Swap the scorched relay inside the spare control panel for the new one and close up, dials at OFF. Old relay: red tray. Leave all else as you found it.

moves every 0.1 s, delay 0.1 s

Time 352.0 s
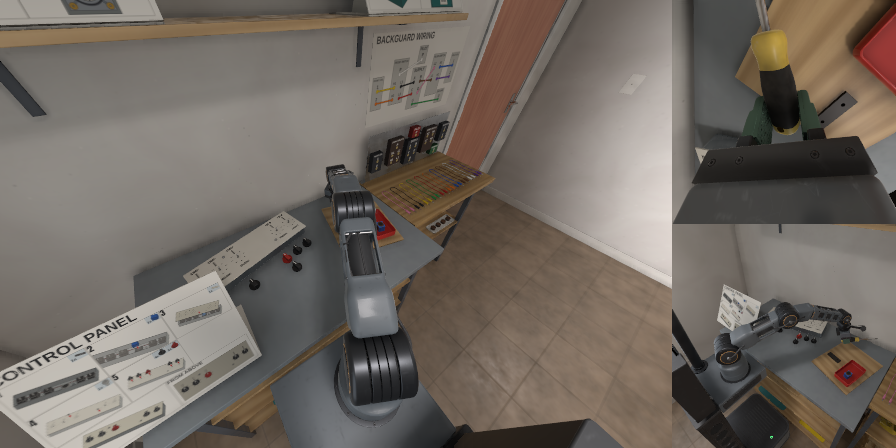C545 R503663444506595530598500479033e510588349

R504477496499453478500
R503478496498453478500
R499482498497454478500
R494486501496455477500
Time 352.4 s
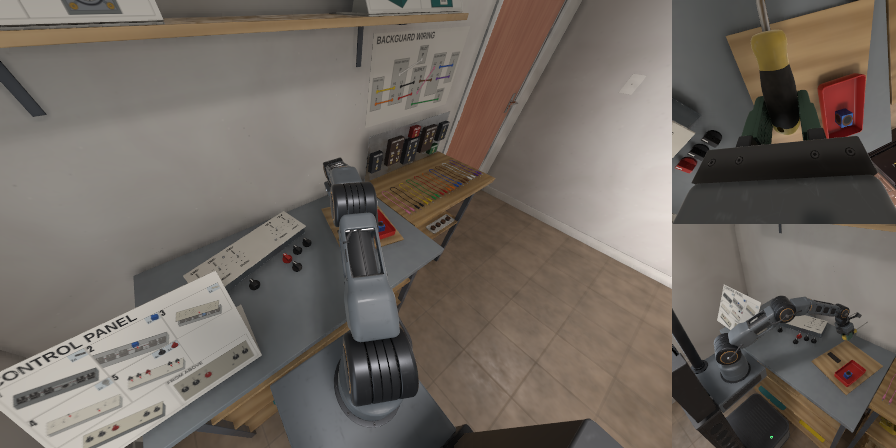C545 R504653443514592536580469551033e509580345

R487492504495455476500
R483496507495455476500
R480500509494455476500
R481500511494456475500
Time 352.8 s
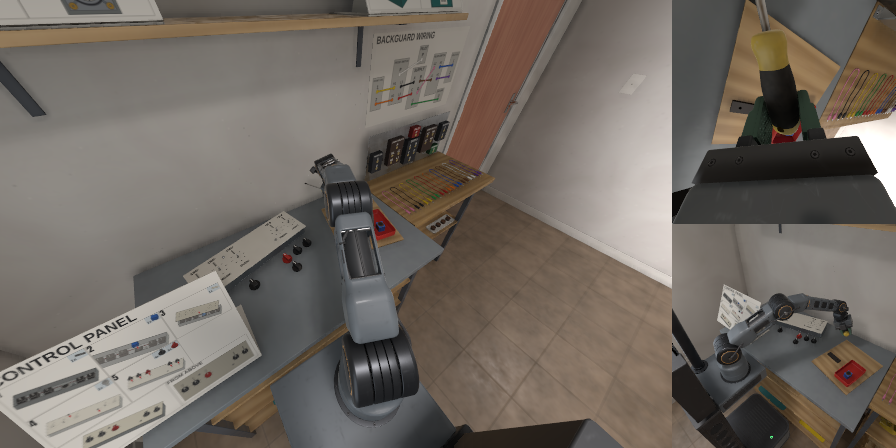C545 R499651445520590539527457586033e505583346

R481501512493457475500
R482501513492457474500
R482503513491460475500
R484505511491463477500
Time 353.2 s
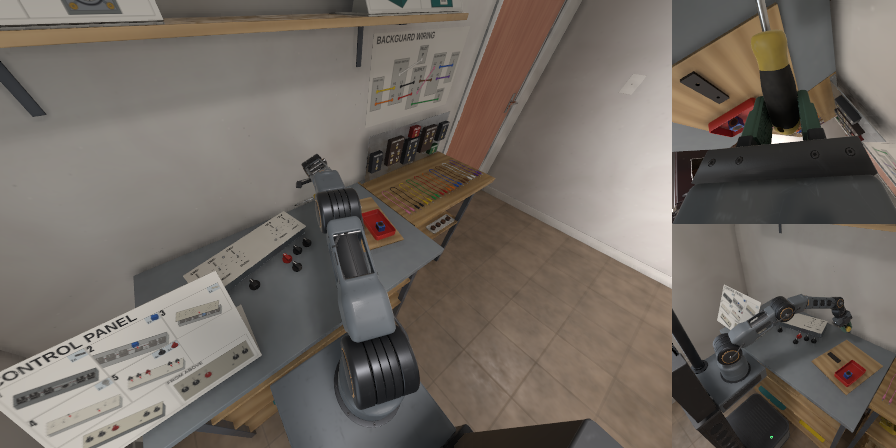C545 R490652450527586544450474583033e499592349

R488510508493472483500
R493515506496482488500
R496521504498491494500
R498523502
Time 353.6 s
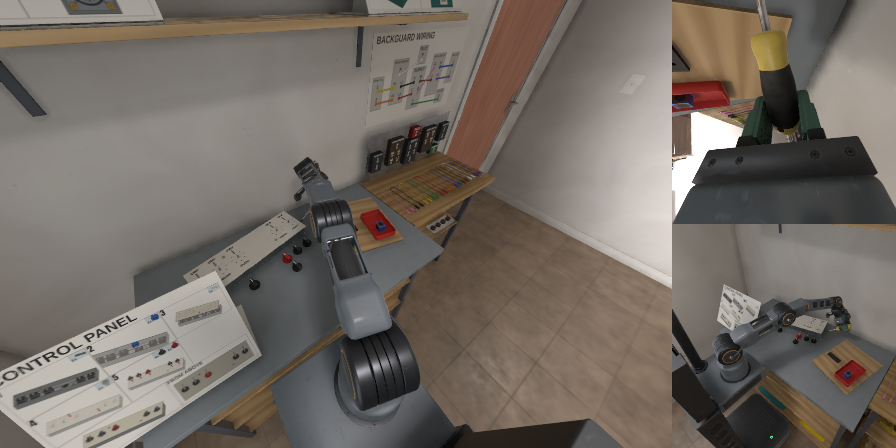C545 R487657453530584546425491566033e497602350

R500516500
hold
hold
hold
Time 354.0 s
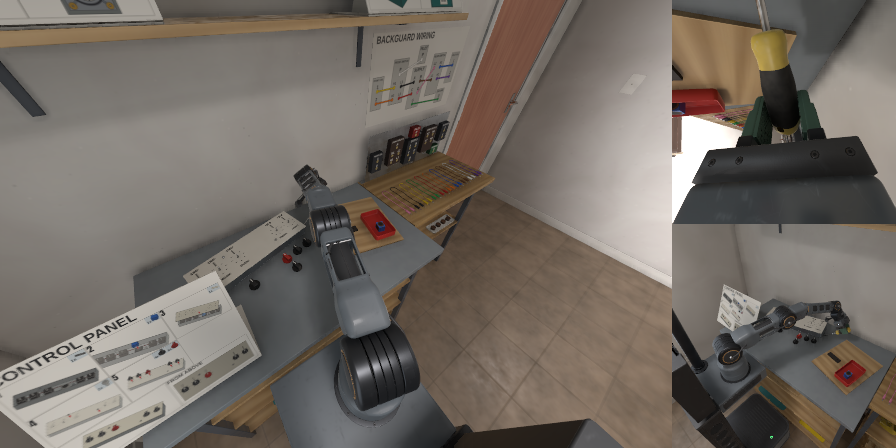C545 R487662453530584546425491565033e497604351

R493495490497500503508
R486490482494499505500
R484485480493499506500
R485487481491499508500
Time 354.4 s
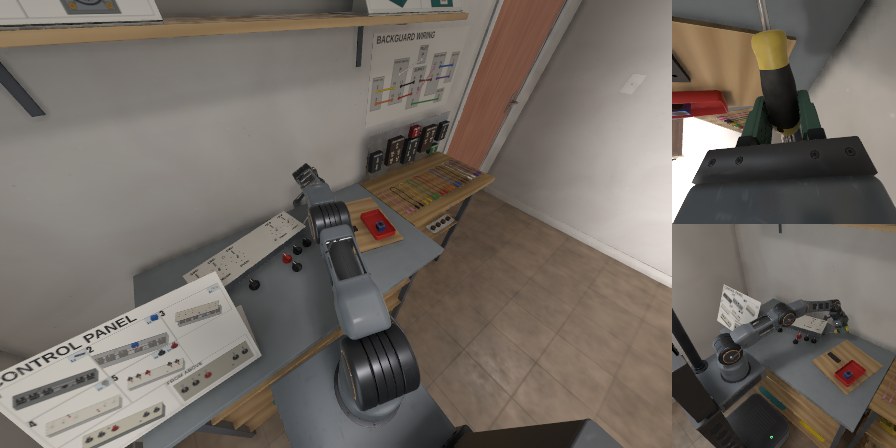C545 R483659448526587541425491565034e496596349

R487487484491499508500
R489487484491499507500
R488488483492499507500
R487488484492499507500
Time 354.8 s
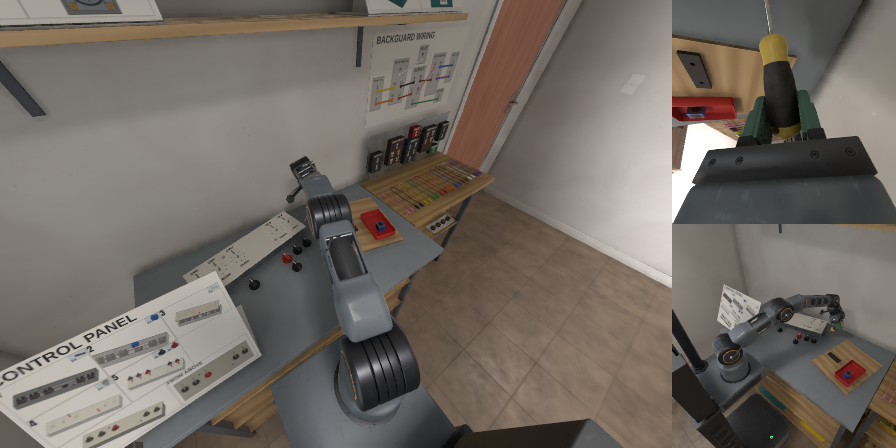C545 R478654442517593532425491565033e496590347

R486490483492499507500
R486492483492499507500
R486493482492498507500
R486493482492499507500
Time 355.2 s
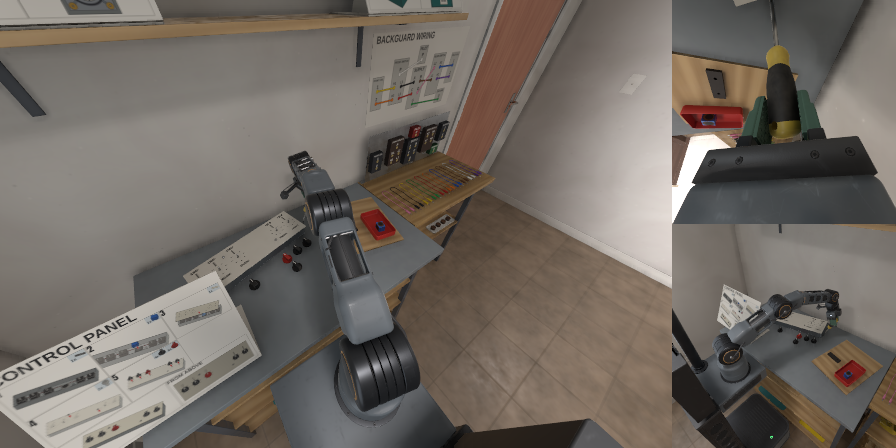C545 R473650435507597522425491565033e496586345

R485495483492499506500
R485495483492499506500
R485497482492499507500
R486498483493499507500
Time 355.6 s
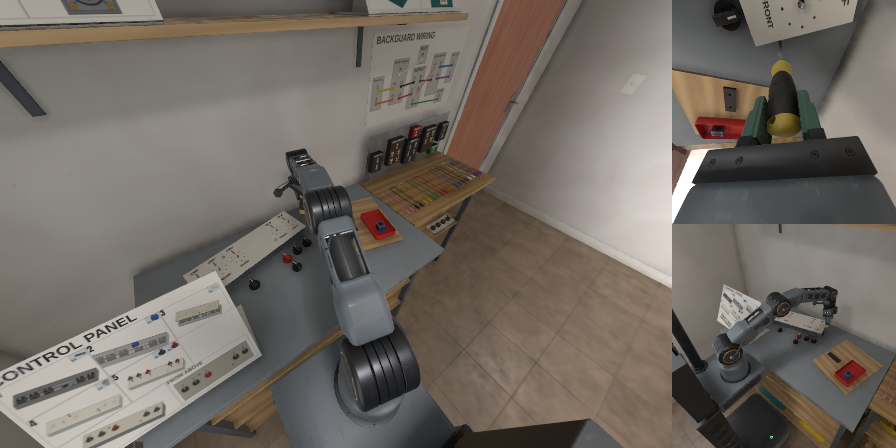C545 R467648428499599511425492565033e496583343

R491501489495499504500
R496503496
R500503500499500501500
R500501500
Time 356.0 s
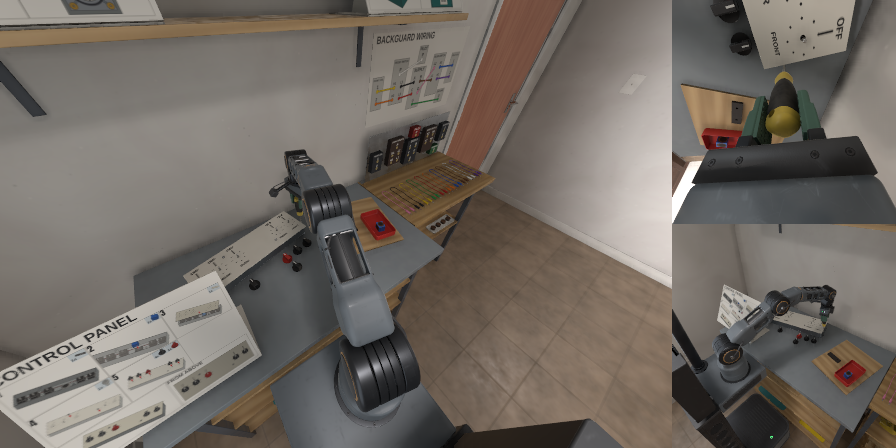C545 R463649424494600506424492565033e495583343

hold
hold
R500502500
R500503500
R500504500
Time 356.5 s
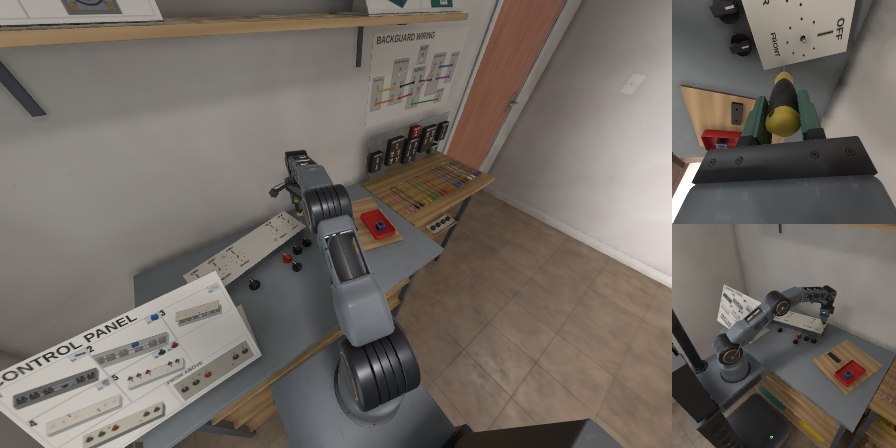C545 R463649424493600506425491565033e495583343

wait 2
R500502500500500500490
R500501500
R501499501
R502494502
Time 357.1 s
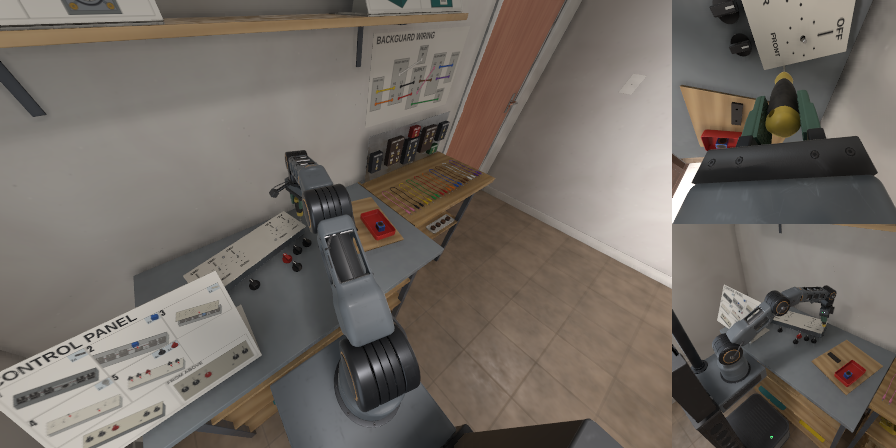C545 R463649424493600506425491565032e495583343

R502482502
R501471501
R500466500
R498467498500502500500
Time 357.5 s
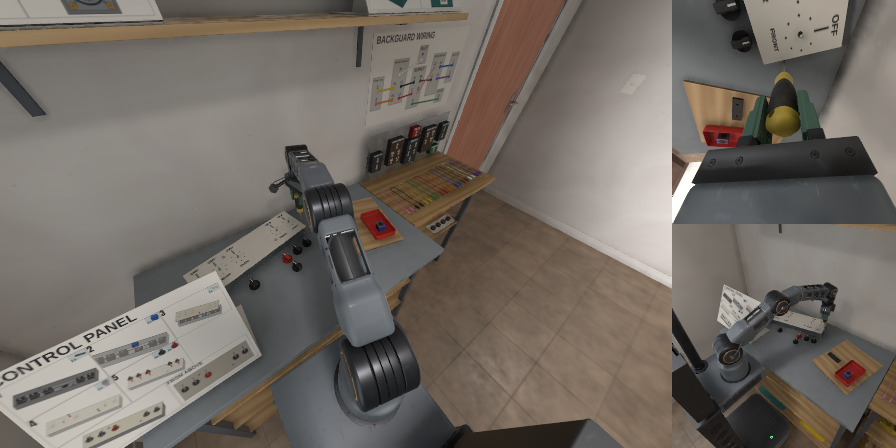C545 R464641425493600506425491565032e496581343

R491469490498510500500
R482474481497519499500
R472483472496528499500
R467491467496533499500
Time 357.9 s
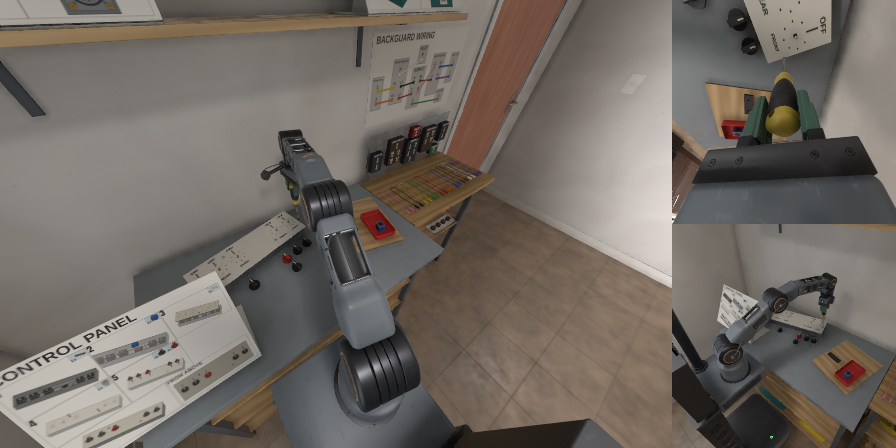C545 R459629420495600505438493578032e493576338

R464497464496535499500
R464500464496535498500
R467505468497532498500
R473508473497528499500
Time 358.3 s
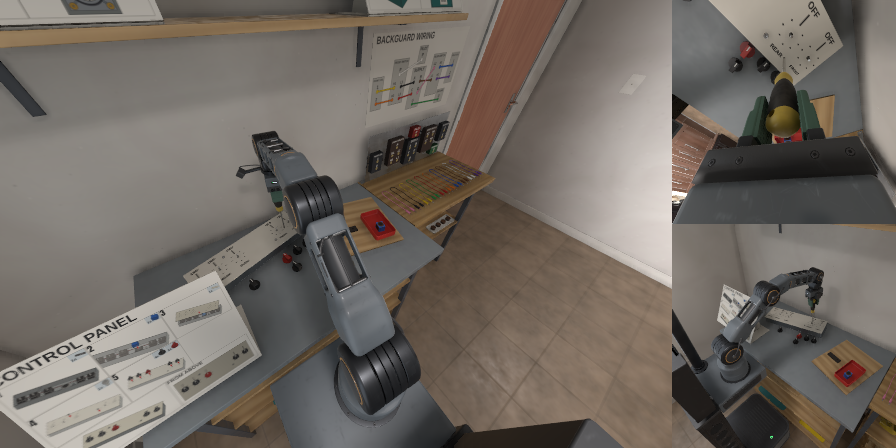C545 R443628404499600501488499599032e487570331

R484507483498517500500
R494505493499507500500
hold
hold
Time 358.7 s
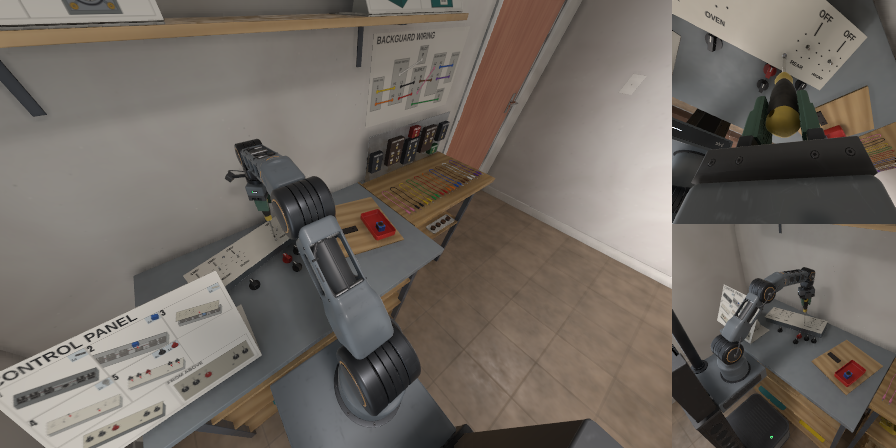C545 R438631399500600500504500600032e485570329

hold
hold
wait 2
R502500501500479501500
R504501501501457501500
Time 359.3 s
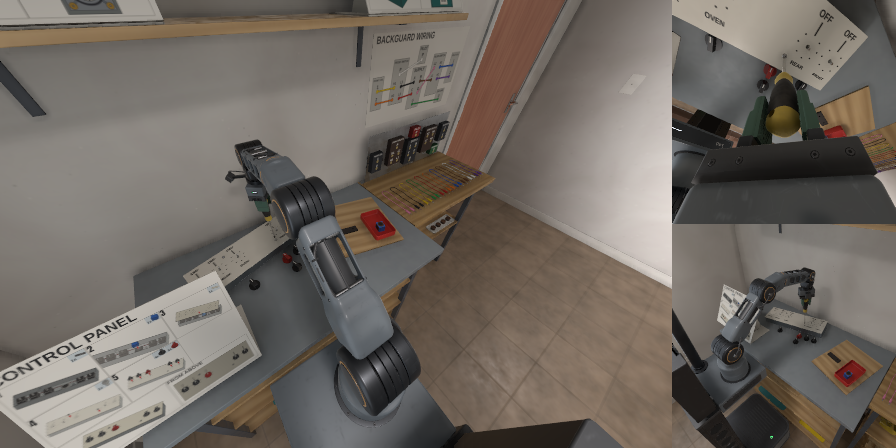C545 R439631399500600500501500600032e485570329

R503501501501447501500
R501501500501447500500
R500501499500447500500
R500502499500446500500
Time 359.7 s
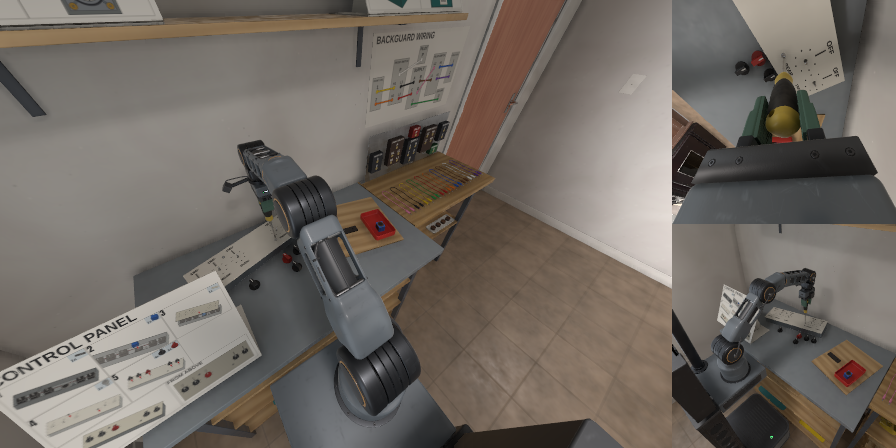C545 R440631399499600499433500574032e486569329

R500502500500446500500
R500502500501446500500
R500501500501446500500
R501501500501449500500
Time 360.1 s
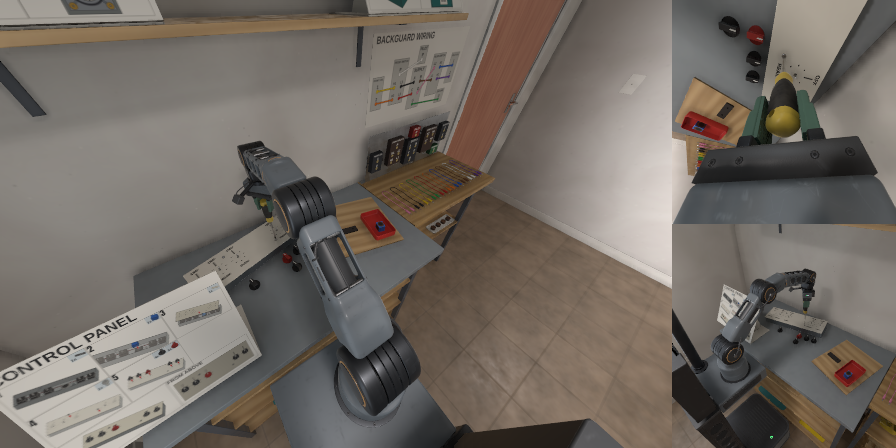C545 R440632399500600498400500506032e485570329

R501505500500467500500
R500508500500491500500
R500506500500521500500
R500505500500544500500
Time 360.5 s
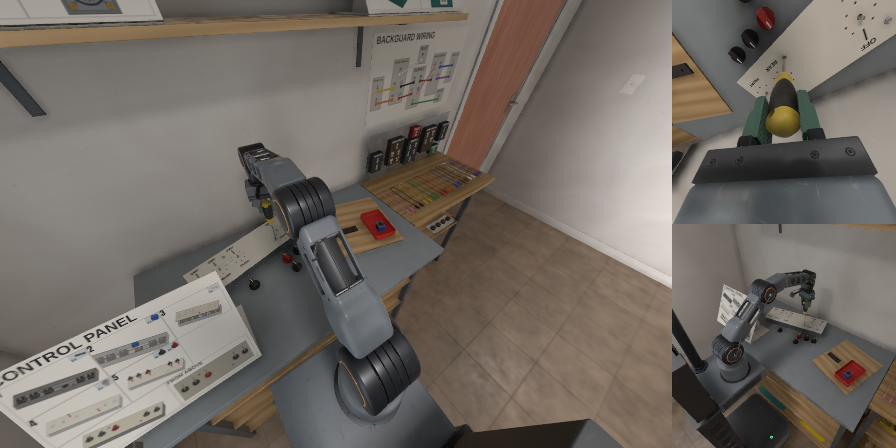C545 R440633399500600498402500479032e485570330

R499505501499555500500
R499505501499557500500
R500504501499558500500
R500504500500558500500
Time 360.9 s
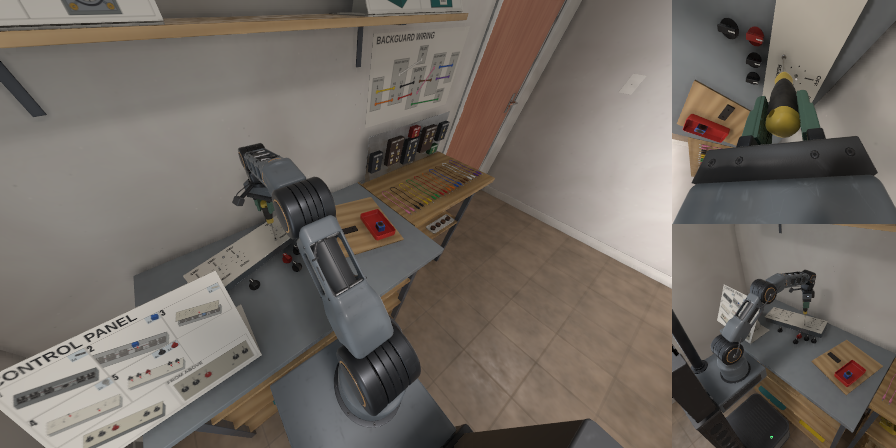C545 R439634399499600498411500546032e485570330

R500504501500558500500
R499504501499558500500
R500504501499558500500
R500504501500558500500
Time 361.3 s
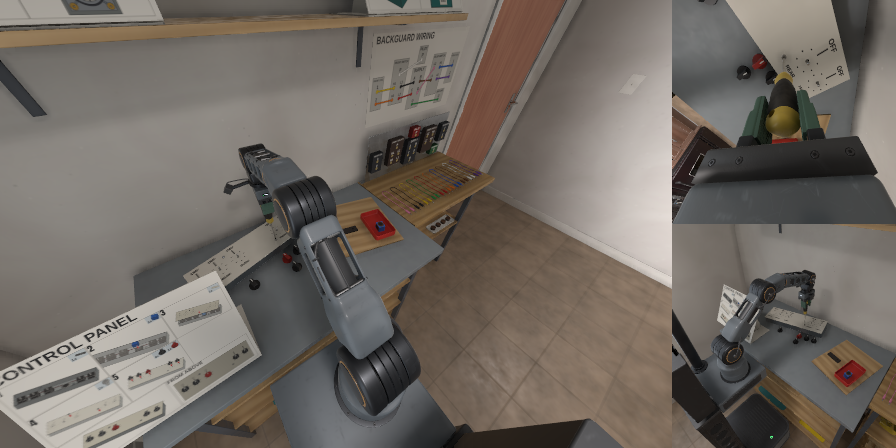C545 R439634399498600499483500599032e486570329

R500504501500558500500
R500504501500558500500
R500504501500558500500
R500504501500558500500
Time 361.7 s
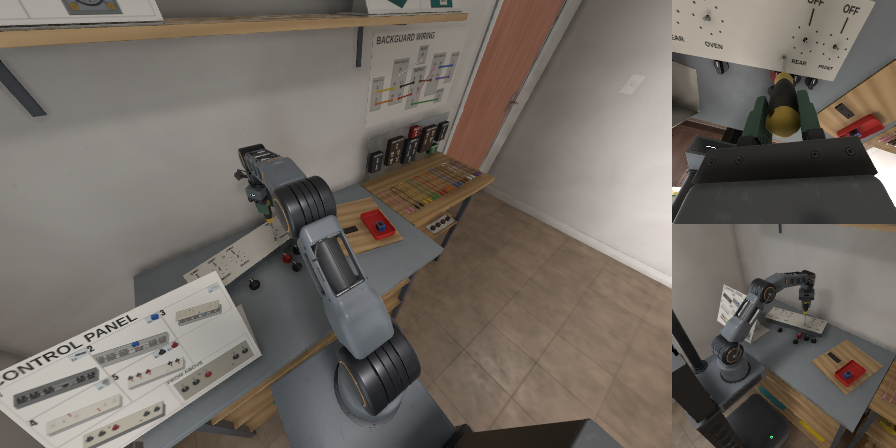C545 R439634400499600501552500586032e486569329

R500504501500558500500
R500504501500558500500
R500504501500558500500
R500504501500554500500
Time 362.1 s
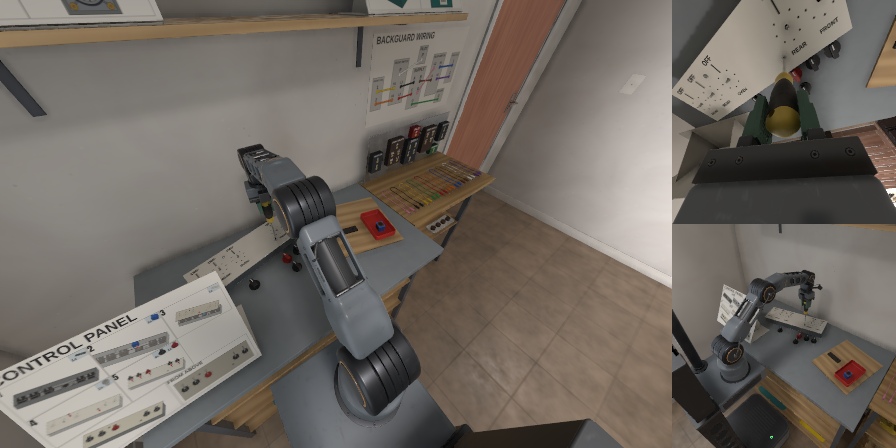C545 R440634400500600501598500521032e485569329

R500504501500535500500
R500504501501515500500
hold
hold
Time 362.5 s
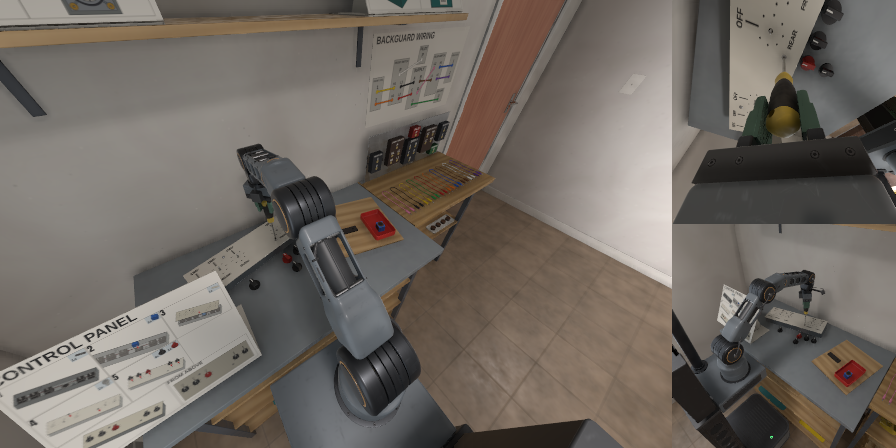C545 R440634400500600501598500480032e485569329

R500503501500522500500
R500502501500543500500
R500502501500554500500
R501502500500552500500
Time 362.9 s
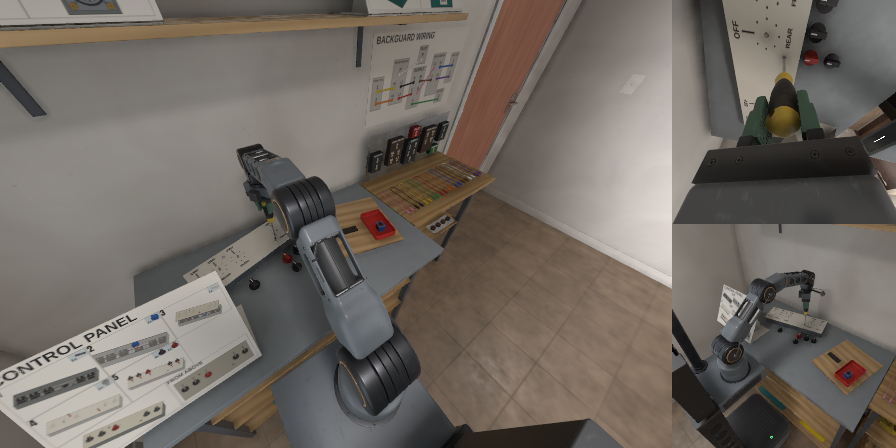C545 R440634400501600501578499438032e485570329

R501502500500534500500
R500502501500515500500
R500502501
hold
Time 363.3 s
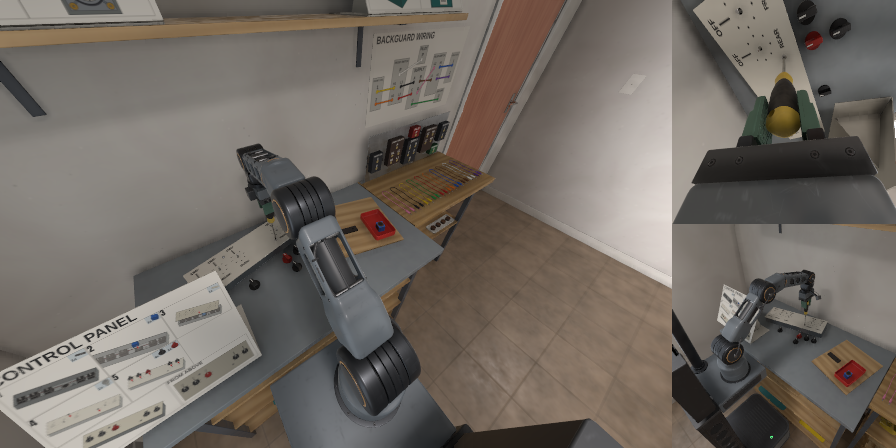C545 R440634400501600500558499419032e485570330

hold
R500501500501501500500
R500498500501497500500
R497492499500489500500
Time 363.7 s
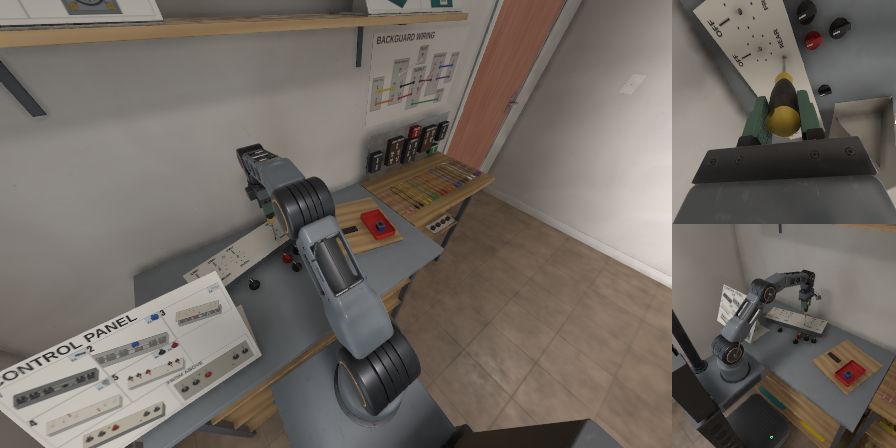C545 R440634399501600501561500421032e485570329

R493485497500478500500
R488487493500464500500
R485494491501453500500
R483499491500448500500
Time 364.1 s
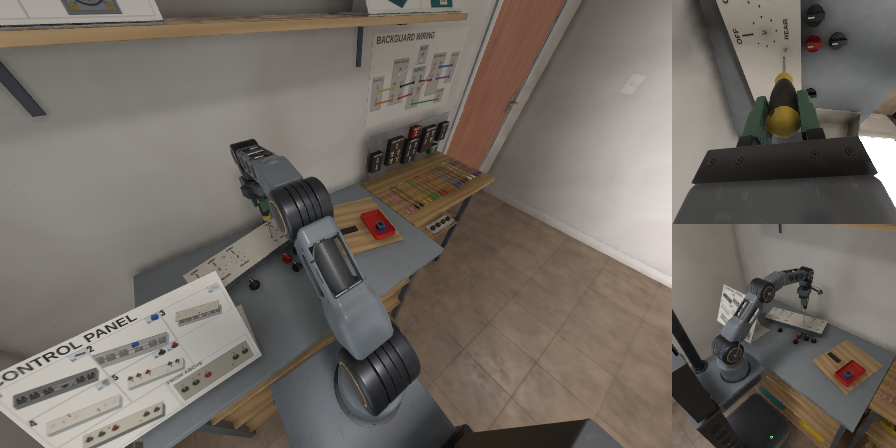C545 R435629397501600501590500455032e484569328

R483500490500447500500
R483500490500447500500
R483499490501447500500
R483499491501447499500
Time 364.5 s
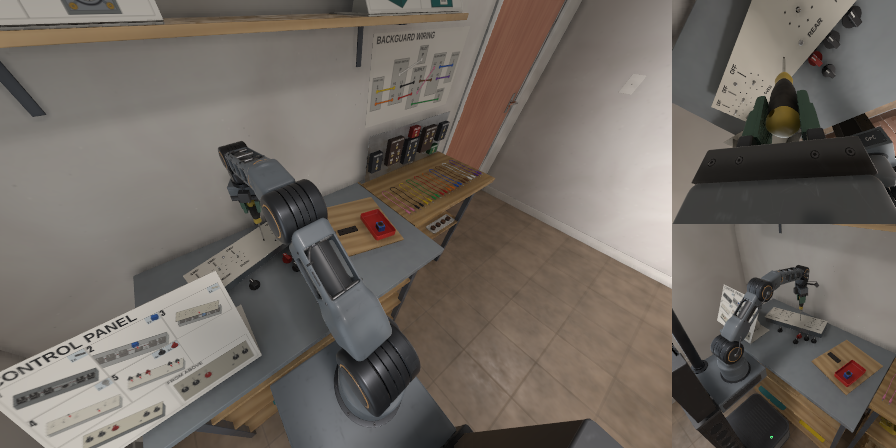C545 R427629393500600502592500539032e481570326

R483499491501447499500
R483499490501447500500
R483499490501446500500
R483499490501446500500
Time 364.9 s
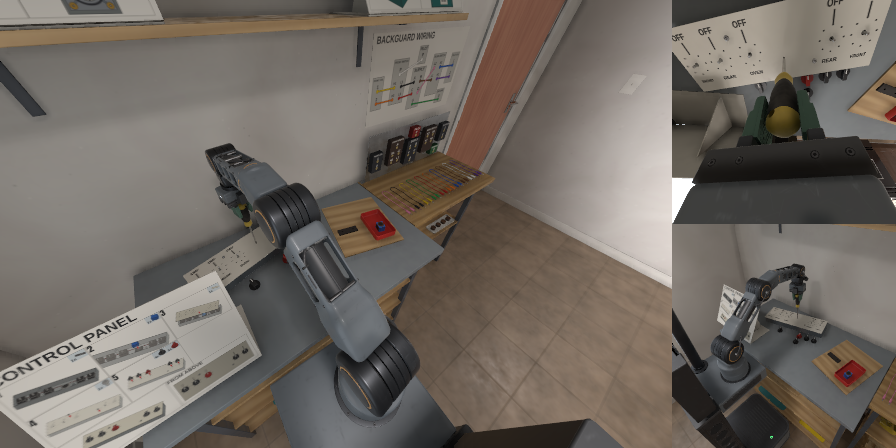C545 R421629389499600502548499588032e477571325

R483500491501447499500
R483500491502447499500
R483499491502447500500
R483498490502446500500
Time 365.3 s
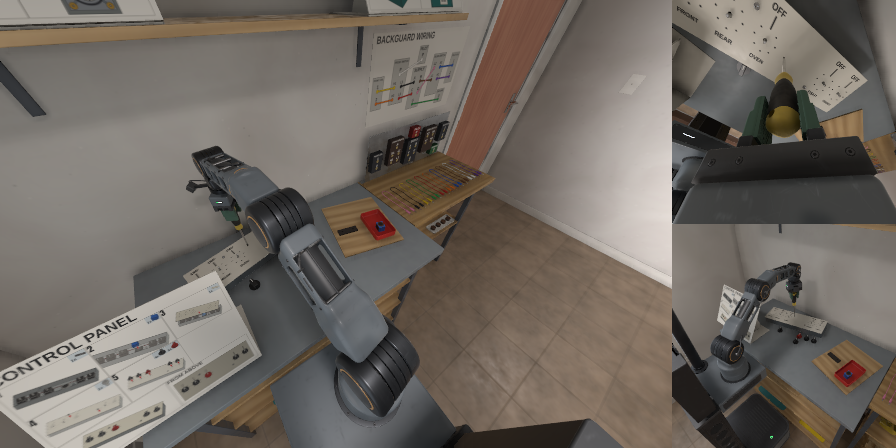C545 R414629385498600502474497596032e474573323

R483499490502447499500
R483499491502447499500
R483500491502447499500
R483499491502447499500
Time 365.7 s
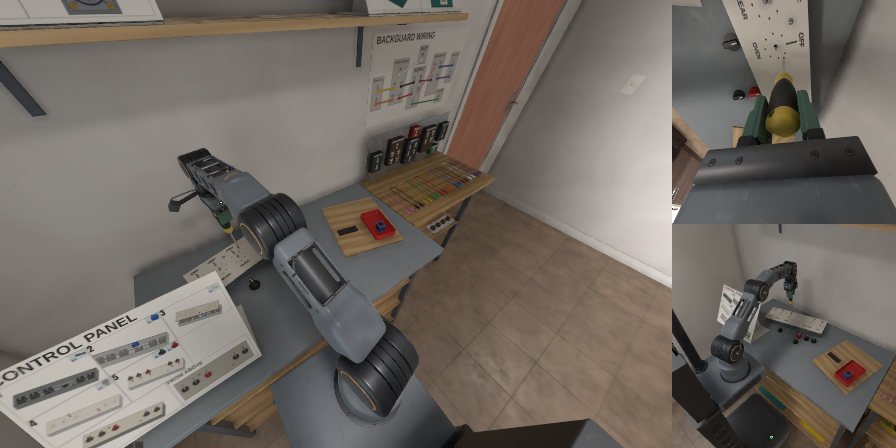C545 R407629381497600503414496551032e471576322

R483499490502447499500
R483499490502446499500
R484500491503447500500
R485502491503452500500
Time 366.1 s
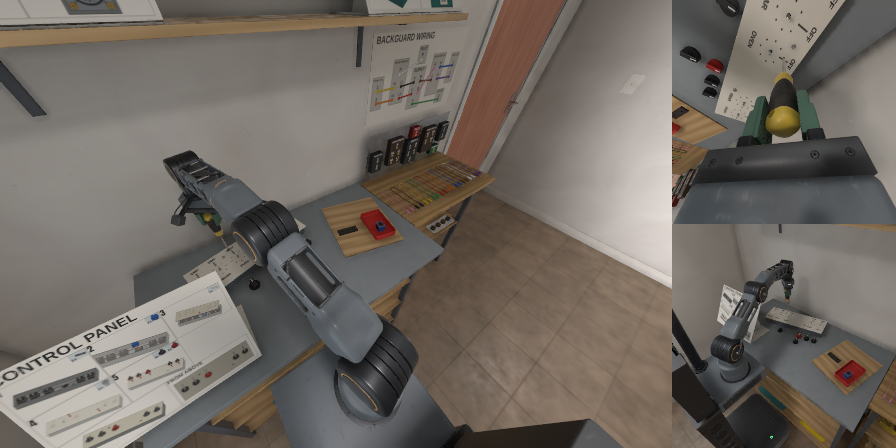C545 R400629377496600503403497477032e467579321

R487503492502458499500
R492505496501474499500
R497504499
hold
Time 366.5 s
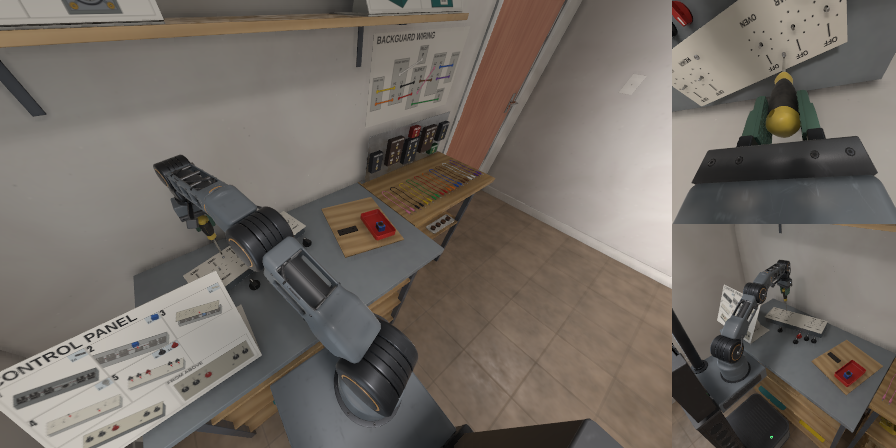C545 R396630375496600503419499441032e465582321

hold
R500500500500500500500
hold
hold
R499503502499499499500
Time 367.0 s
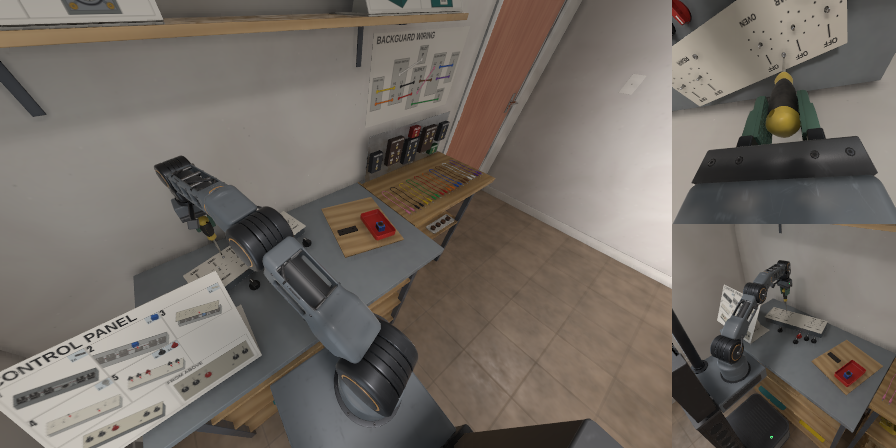C545 R396630375496600503419499441032e465582321

R499506503498498499500
R499510503
R500509501500503500500
R500505499499522500500
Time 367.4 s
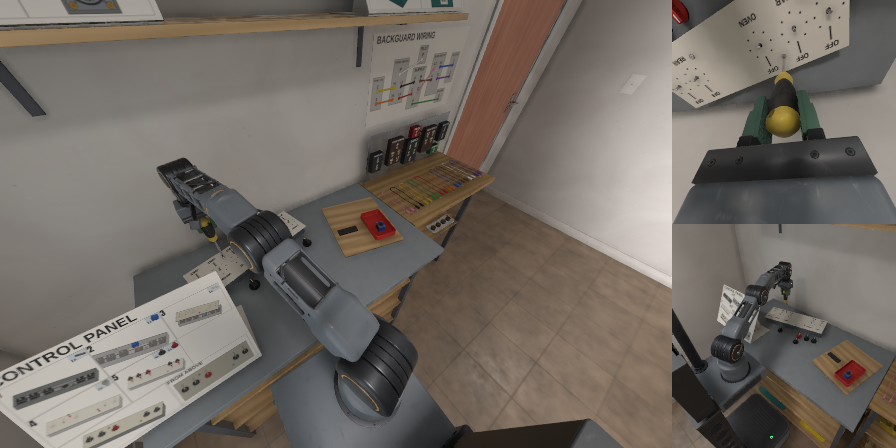C545 R396634376497600502418498443032e463586322

R500503500498542501500
R499503500497554501500
R500503500497556502500
R500502500497556502500
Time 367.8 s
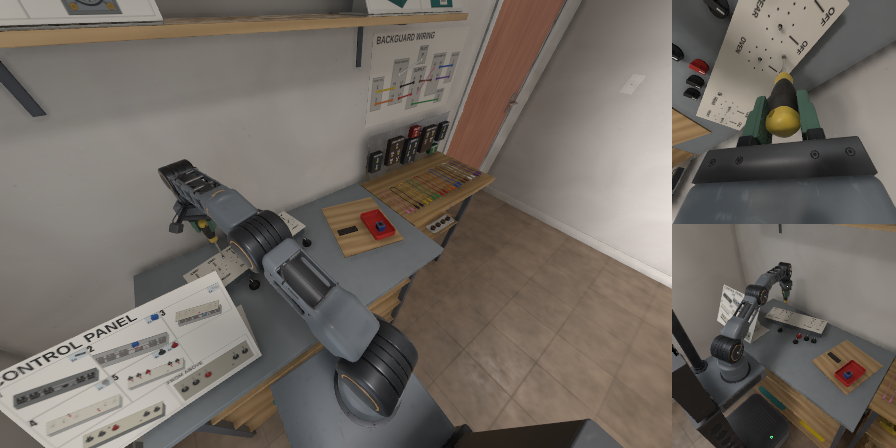C545 R396634376495600502401495515032e464585322

R500502500497556502500
R499502500497556501500
R499502500497556501500
R500502500497556502500
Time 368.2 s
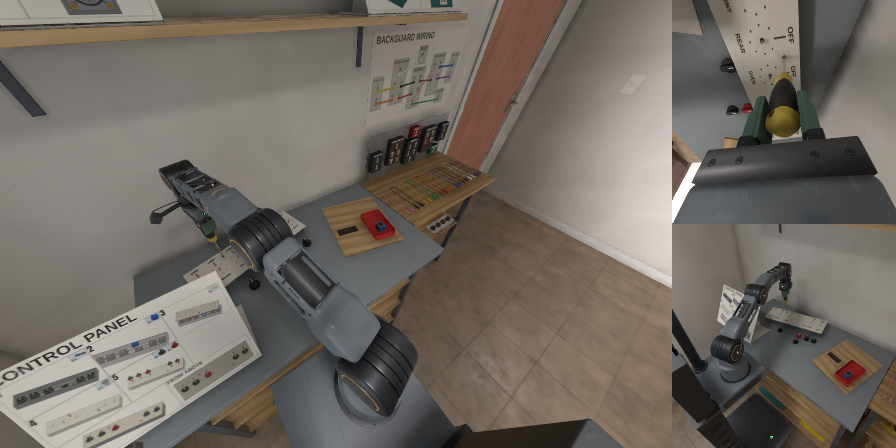C545 R396634376495600502434495575032e464584322

R500502500497556502500
R500502501497556502500
R500502501497556501500
R500502500497556502500
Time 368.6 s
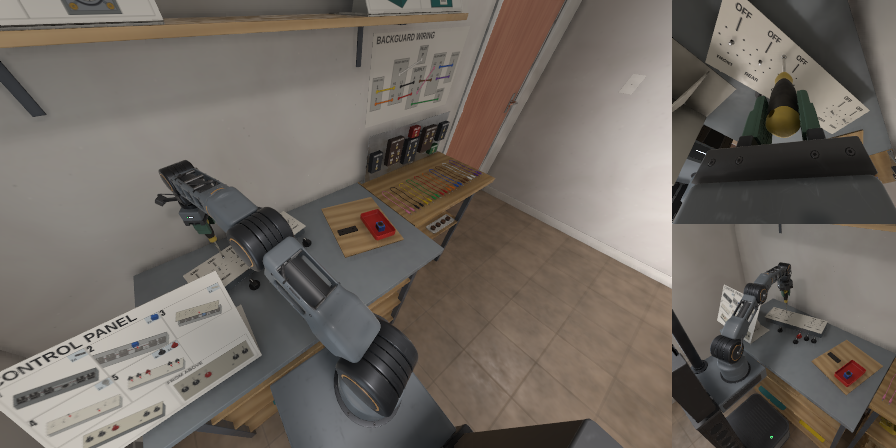C545 R396634376494600503508497600032e465583321

R500502500497556502500
R500502500497556501500
R500502500497552501500
R500502500499534501500
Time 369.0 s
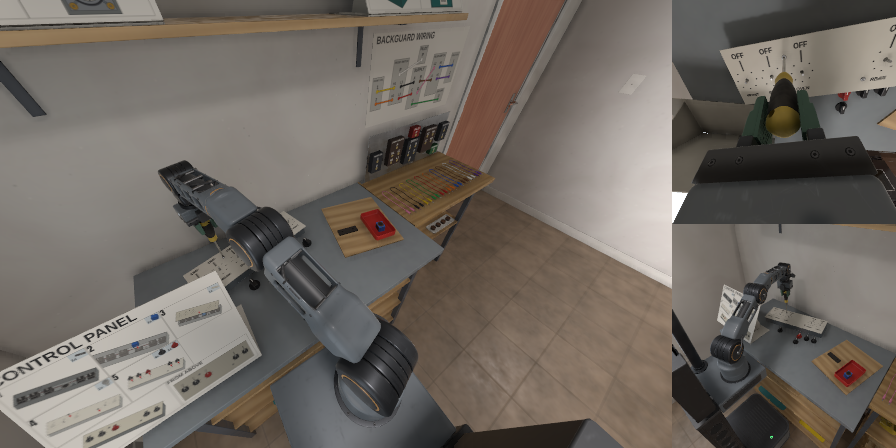C545 R396634376495600504576501565032e464582321

R500502500500514500500
hold
hold
R500502501499521501500
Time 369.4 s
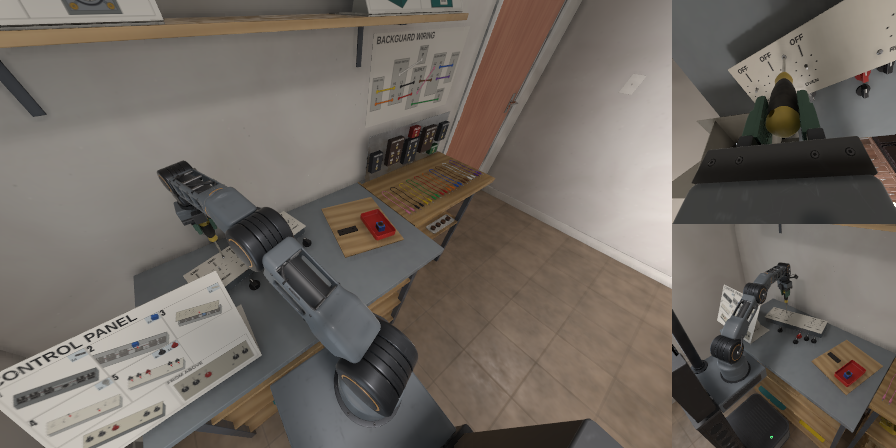C545 R396634376495600505585501553032e464582321

R500502501498542501500
R500502501497553501500
R500502500498551501500
R501502500499534501500
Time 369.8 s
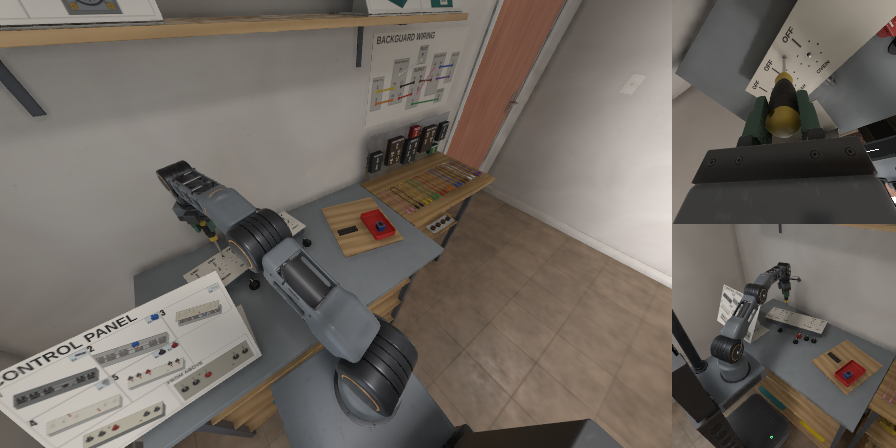C545 R396634376497600505600504494032e464584321

hold
hold
hold
R500501501500500500500
R502499502500499500500
